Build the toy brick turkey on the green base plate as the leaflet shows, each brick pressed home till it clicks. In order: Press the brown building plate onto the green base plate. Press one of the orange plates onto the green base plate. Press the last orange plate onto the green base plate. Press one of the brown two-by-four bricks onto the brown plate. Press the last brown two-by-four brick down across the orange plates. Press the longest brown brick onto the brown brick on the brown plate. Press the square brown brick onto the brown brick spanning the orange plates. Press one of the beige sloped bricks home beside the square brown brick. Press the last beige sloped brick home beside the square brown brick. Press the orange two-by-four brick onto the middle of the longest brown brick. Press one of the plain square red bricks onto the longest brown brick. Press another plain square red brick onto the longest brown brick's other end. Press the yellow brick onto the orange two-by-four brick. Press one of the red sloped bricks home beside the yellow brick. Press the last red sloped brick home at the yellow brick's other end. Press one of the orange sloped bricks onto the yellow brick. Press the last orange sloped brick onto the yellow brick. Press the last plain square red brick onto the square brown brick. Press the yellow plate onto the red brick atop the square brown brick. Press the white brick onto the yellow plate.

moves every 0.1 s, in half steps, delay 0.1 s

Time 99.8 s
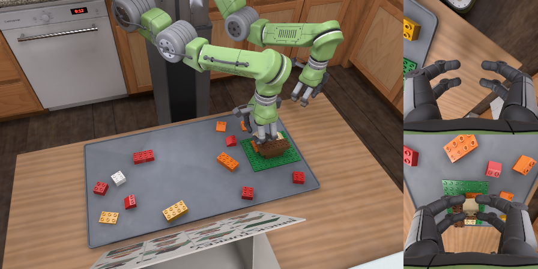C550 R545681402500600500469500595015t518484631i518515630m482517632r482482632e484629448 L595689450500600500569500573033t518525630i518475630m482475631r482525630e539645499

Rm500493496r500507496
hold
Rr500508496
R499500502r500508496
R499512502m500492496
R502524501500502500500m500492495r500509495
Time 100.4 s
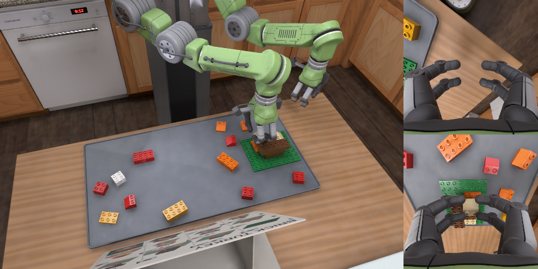C550 R546682403500600500472500596015t518484631i518515630m482517632r482482632e484630449 L595689449500600500569500573033t518525630i518475630m482475631r482525630e539645499

R502526501
R503516500m500491495
R500510500r500510495
R498506499
R497506500m500490495
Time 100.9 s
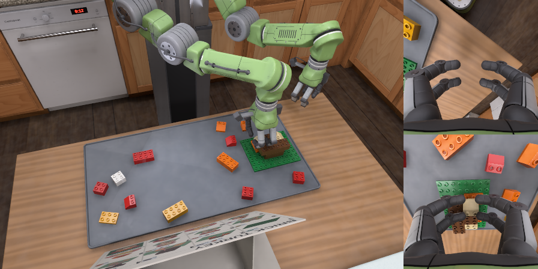C550 R547688402500600500473500596015t518484631i518515630m482518631r482483631e485631448 L595689449500600500569500573033t518525630i518475630m482475631r482525630e539645499

R499506502r500511494
R498508503m500489494
R496510502
R496510502
Rm500488494r500512494
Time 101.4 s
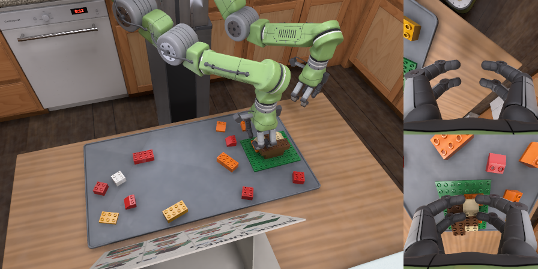C550 R547689402501600500473500596015t518484631i518515630m482518631r482483630e485632448 L595689450500600500569500573033t518525630i518475630m482475631r482525630e539645499

Rm500487494
hold
Rt500497499i500504500m500490494r500509495
R496502502t500494500i500507501m500493495r500505496
R496500502i500506500m500494495
Rr500504496
Rm500495496r500503498
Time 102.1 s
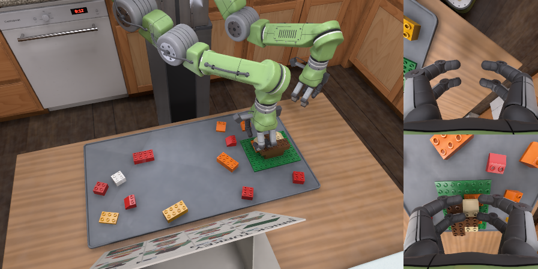C550 R547689402500600500473500596026t518479631i518521631m482518630r482482629e485632448 L595689449500600500569500573033t518525630i518475630m482475631r482525630e539645499

Rm500496497
Rr500502499
Rm500497498
Rm500498498r500501500
Rm500499499
Rr500500501
Rm500499500r500499501
Rm500501500r500498501
Rm500501501r500498501
Rm500503502r500497502
hold
Rr500496502
hold
Rm500501500r500496502
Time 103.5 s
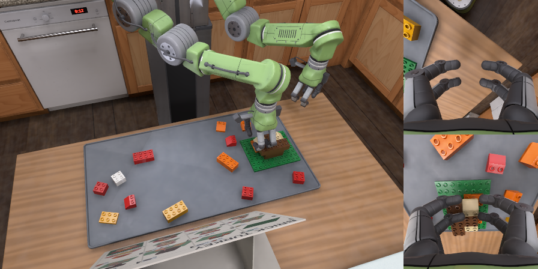C550 R547689403500600500473500596027t518478631i518521630m482521630r482480630e485632449 L595689449500600500569500573033t518525630i518475630m482475631r482525630e539645499

Rr500496502
Rr500495502
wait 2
R497492500500498500500t500506500i500495500m500495500r500503501
R497486500r500504501
R497490500r500505500
R497500500t500503499i500495500m500495500r500505499
Rt500502500r500505500
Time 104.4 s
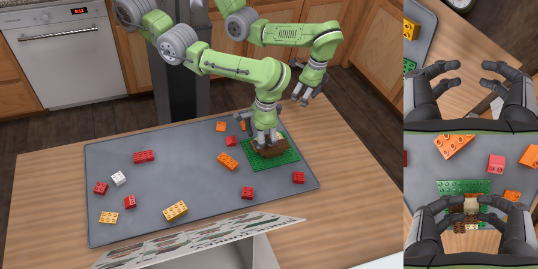C550 R547687402500600500472500596018t518484631i518517630m482517630r482482631e485632448 L595689449500600500569500573033t518525630i518475630m482475631r482525630e539645499

Rt500502500
R498504503t500499499i500498499m500498499r500502499
R498512503t500504497i500492496m500492496r500507496
R498516503t500500499i500499500m500499500r500502500
R498516503t500503499i500495498m500496498r500506498
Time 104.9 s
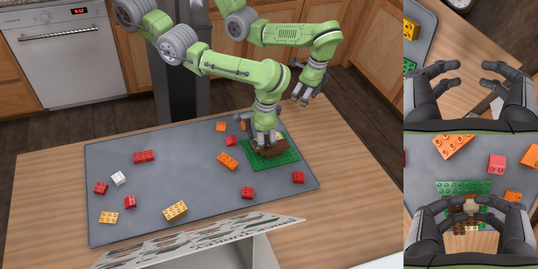C550 R547689402500600500472500596010t518486629i518512629m482512629r482487629e485632448 L595689449500600500569500573033t518525630i518475630m482475631r482525630e539645499

Rt500500502i500503502m500504503r500497503
Ri500503502m500505504r500496504
R496496502m500506505r500494505
R496484502m500507506r500493506
R496484502m500507504
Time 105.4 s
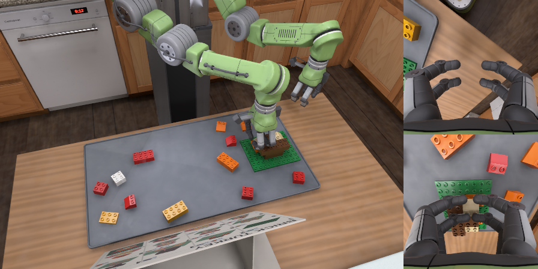C550 R547689402501600500472500596009t518487630i518512630m482510629r482490629e485632448 L595689450500600500569500573033t518525630i518475630m482475631r482525630e539645499

Rm500502501r500498501
Rm500499499r500501499
Rm500497498r500502498
R494496501t500497500i500503500m500500498r500499498 L496498499
R481492495500496500500t500492500i500508500m500507499r500493499 L479496484
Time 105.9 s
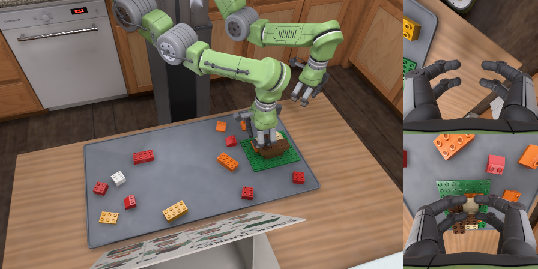C550 R546687402500600500472500596010t518487631i518513631m482514631r482486632e485632448 L595689449500600500569500573033t518525630i518475630m482475631r482525630e539645499

R463490489500490500500t500488500i500512500m500511500r500489500 L457494467
R430492476500482500500 L432490448
R400500469500476500500 L415486433
R380506463500472500500 L404484424
R375508462500470500500 L402486420
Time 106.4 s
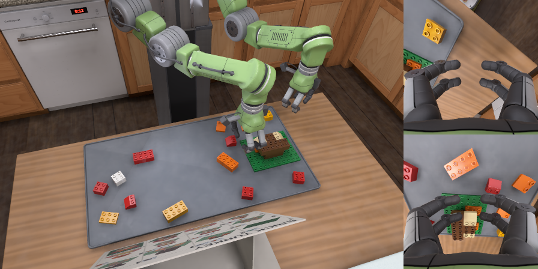C550 R534686398500600500462500592033t518475631i518524631m482524631r482476631e476634449 L583688439500600500569500573033t518525630i518475630m482475631r482525630e538645499

R375508462500468503500 L401488419
R376508461500468503500 L401488419
R376508461500468503500 L401492419
R375508460499468502500 L402496420
R374508461499468502500 L401498419
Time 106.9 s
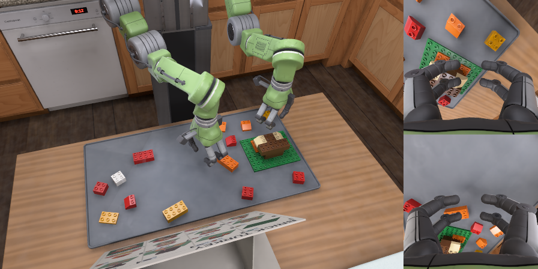C550 R502688388501600500438500578035t518475631i518525631m482525631r482475631e460638451 L558685419501600501569499573033t518525630i518475630m482475631r482525630e539645489

R374508461499470502500 L401498419
R375508462500470503500 L401500419
R375510462502470501500 L404506421
R376508461500468500500e464482485 L415518430
R376508461499468502500e477486490 L431530442e478496450
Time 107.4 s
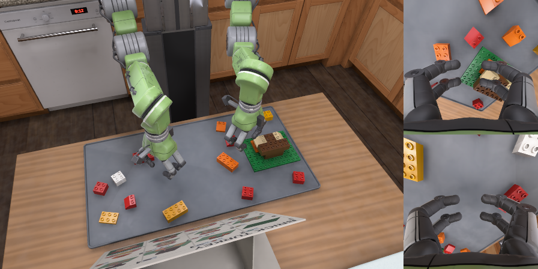C550 R470691378501600501419500559035t518475631i518525631m482525631r482475631e448638451 L533686398501600501569499573033t518525630i518475630m482475631r482525630e535645471

R378506462499468502500e465486476 L455536463
R380506463499470502500e464484468 L476532482
R386504465499472502500 L492518494
R396504468499474502500
R420504476499480502500
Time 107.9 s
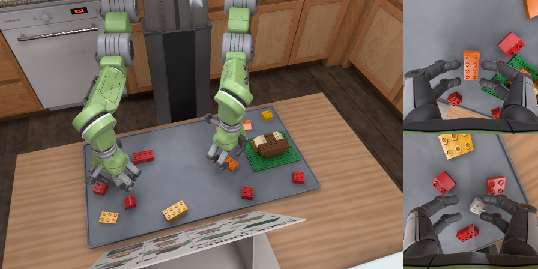C550 R439693367501600501406501534035t518475631i518525631m482525631r482475631e439633444 L522694389500600501569499573033t518525630i518475630m482475631r482525630e531646464

R447502484499486502500
R475500493
hold
R500498503499500502500
hold
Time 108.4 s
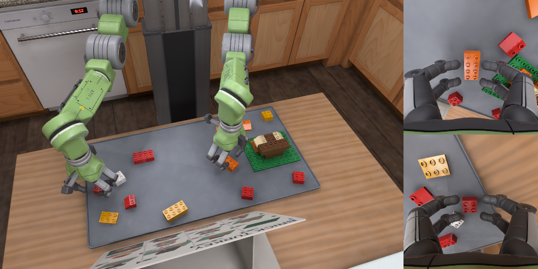C550 R426694363501600501403500524035t518475631i518525631m482525631r482475631e434632440 L522693389500600500569500573033t518525630i518475630m482475631r482525630e531646464

hold
hold
R503498502 L502500501
R506498502 L503500502
R505498504 L505500504
hold
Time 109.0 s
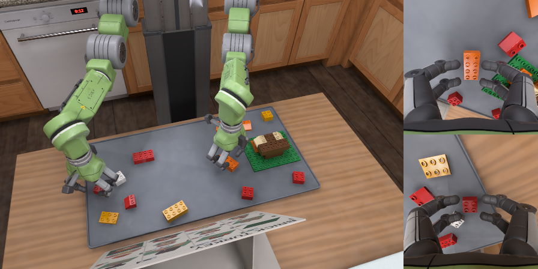C550 R427694363500600500403500524035t518475631i518525631m482525631r482475631e435632440 L522694389500600500569500573033t518525630i518475630m482475631r482525630e531646464

R502498504
hold
L500504503
L500516503
L500522503
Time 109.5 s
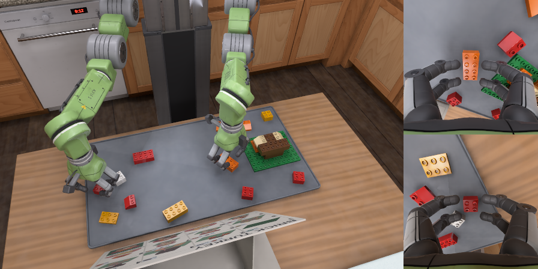C550 R427694363500600500403500524035t518475631i518525631m482525631r482475631e435632440 L523694389500600500569500573033t518525630i518475630m482475631r482525630e531647464

L500518503
L502510501
L502504501
hold
hold
